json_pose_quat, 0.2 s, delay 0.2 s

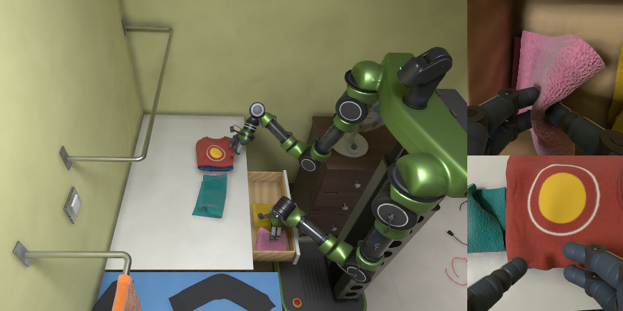R 515 -387 902, 47 0 -88, 0 -100 0, 32, tips 0 -25 145, 12 24 146, -12 24 146. L 336 -4 752, 5 25 -97, 0 -97 -25, 3, tips 0 8 145, 12 -13 147, -12 -12 146. Base. Camera 596 730 2075, -5 -68 -73, -100 3 5
{"right": {"position": [0.515, -0.387, 0.902], "rotation": [0.001, -0.971, 0.002, -0.241], "gripper": 0.032, "thumb": [0.000, -0.025, 0.145], "index": [0.012, 0.024, 0.146], "middle": [-0.012, 0.024, 0.146]}, "left": {"position": [0.336, -0.004, 0.752], "rotation": [0.124, -0.992, 0.005, -0.024], "gripper": 0.003, "thumb": [0.000, 0.008, 0.145], "index": [0.012, -0.013, 0.147], "middle": [-0.012, -0.012, 0.146]}, "base": [0.000, 0.000, 0.000]}

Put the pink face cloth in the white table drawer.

{"right": {"thumb": [0.000, -0.025, 0.146], "index": [0.012, 0.025, 0.146]}, "left": {"position": [0.335, -0.015, 0.745], "rotation": [0.135, -0.991, 0.005, -0.023], "gripper": 0.000, "thumb": [0.000, -0.024, 0.124], "index": [0.012, 0.013, 0.134], "middle": [-0.012, 0.014, 0.134]}}
